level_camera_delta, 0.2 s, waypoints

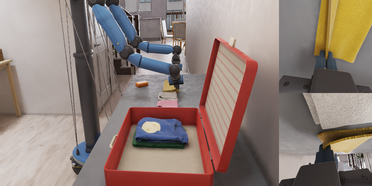R 241 536 1671, 19 69 70, -98 11 15, 3. L 253 541 1881, -5 100 0, -99 -5 11, 6. Base. Camera 574, -1 32 95, 100 4 0

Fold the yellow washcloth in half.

R501502500500500500531 L500501501500500500530 B500500500
